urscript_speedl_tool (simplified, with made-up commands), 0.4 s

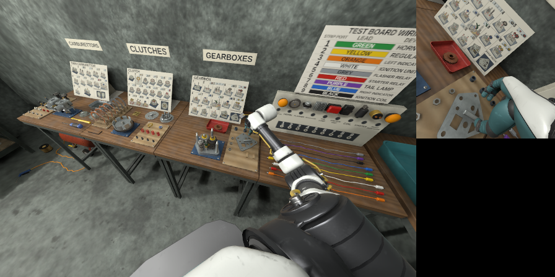R 242 568 617, 0 100 0, -2 0 100, 46, tips 15 16 124, 23 78 126, 6 78 125, -10 40 66, -21 39 60. Base. Head -29 46. Camera 688, 0 72 69, 100 0 0

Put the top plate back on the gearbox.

speedl(in_tool([-0.003, 0.002, 0.122, -0.01, -0.01, 0.00]), a=5)
rq_move(130)
set_thumb([0.000, 0.000, 0.000])
set_index([0.000, 0.000, 0.000])
set_middle([0.000, 0.000, 0.000])
set_ring([0.000, 0.000, 0.000])
set_little([0.000, 0.000, 0.000])
set_base([0.000, 0.000, 0.000])
set_head([0.00, 0.00])
